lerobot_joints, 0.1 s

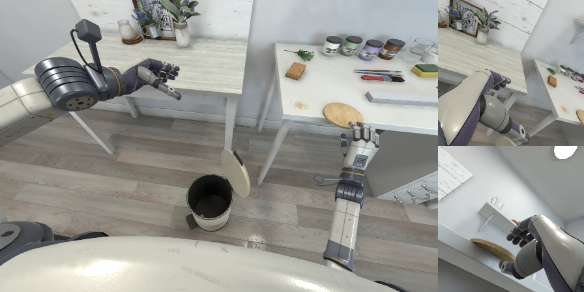R joints -2 6 22 95 -21 32 33, 574 -387 766, 99 -8 -7, 7 -1 100, 40, tips 15 19 124, 21 74 125, 4 74 125, -13 75 121, -27 77 109. L joints 47 78 -38 135 -123 42 -74, 503 185 950, 30 -82 -49, -94 -33 -3, 96, tips 15 12 123, 21 -106 124, 4 -106 125, -13 -107 122, -28 -104 102. Torso joints 503. Base. Camera 122 11 1205, 59 9 -81, 15 -99 0
{"right_j1.pos": -2.3, "right_j2.pos": 5.5, "right_j3.pos": 22.2, "right_j4.pos": 95.4, "right_j5.pos": -21.1, "right_j6.pos": 31.8, "right_j7.pos": 33.1, "right_grip.pos": 42, "right_thumb_x.pos": 14.8, "right_thumb_y.pos": 19.1, "right_thumb_z.pos": 124.5, "right_index_x.pos": 20.9, "right_index_y.pos": 74.0, "right_index_z.pos": 125.5, "right_middle_x.pos": 4.1, "right_middle_y.pos": 74.0, "right_middle_z.pos": 125.4, "right_ring_x.pos": -12.8, "right_ring_y.pos": 75.1, "right_ring_z.pos": 121.5, "right_little_x.pos": -27.5, "right_little_y.pos": 76.9, "right_little_z.pos": 109.1, "left_j1.pos": 47.0, "left_j2.pos": 77.9, "left_j3.pos": -37.7, "left_j4.pos": 134.9, "left_j5.pos": -123.1, "left_j6.pos": 42.1, "left_j7.pos": -73.8, "left_grip.pos": 100, "left_thumb_x.pos": 15.0, "left_thumb_y.pos": 12.0, "left_thumb_z.pos": 123.1, "left_index_x.pos": 21.1, "left_index_y.pos": -105.6, "left_index_z.pos": 124.2, "left_middle_x.pos": 4.0, "left_middle_y.pos": -106.2, "left_middle_z.pos": 125.3, "left_ring_x.pos": -12.6, "left_ring_y.pos": -106.9, "left_ring_z.pos": 121.5, "left_little_x.pos": -28.1, "left_little_y.pos": -104.4, "left_little_z.pos": 102.2, "t1.pos": 503.0, "forward.pos": 0.0, "left.pos": 0.0, "turn_left.pos": 0.0}

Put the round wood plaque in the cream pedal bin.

{"right_j1.pos": -0.1, "right_j2.pos": 5.4, "right_j3.pos": 22.3, "right_j4.pos": 93.5, "right_j5.pos": -22.6, "right_j6.pos": 31.8, "right_j7.pos": 33.9, "right_grip.pos": 35, "right_thumb_x.pos": 14.8, "right_thumb_y.pos": 24.1, "right_thumb_z.pos": 124.5, "right_index_x.pos": 21.0, "right_index_y.pos": 69.0, "right_index_z.pos": 125.5, "right_middle_x.pos": 4.1, "right_middle_y.pos": 69.0, "right_middle_z.pos": 125.4, "right_ring_x.pos": -12.8, "right_ring_y.pos": 70.1, "right_ring_z.pos": 121.5, "right_little_x.pos": -27.5, "right_little_y.pos": 71.9, "right_little_z.pos": 109.1, "left_j1.pos": 47.0, "left_j2.pos": 77.8, "left_j3.pos": -37.7, "left_j4.pos": 134.8, "left_j5.pos": -123.0, "left_j6.pos": 42.1, "left_j7.pos": -73.9, "left_grip.pos": 100, "left_thumb_x.pos": 15.0, "left_thumb_y.pos": 11.9, "left_thumb_z.pos": 123.1, "left_index_x.pos": 21.1, "left_index_y.pos": -105.6, "left_index_z.pos": 124.2, "left_middle_x.pos": 4.0, "left_middle_y.pos": -106.2, "left_middle_z.pos": 125.3, "left_ring_x.pos": -12.6, "left_ring_y.pos": -106.9, "left_ring_z.pos": 121.5, "left_little_x.pos": -28.2, "left_little_y.pos": -104.4, "left_little_z.pos": 102.2, "t1.pos": 502.8, "forward.pos": 0.0, "left.pos": 0.0, "turn_left.pos": 0.0}
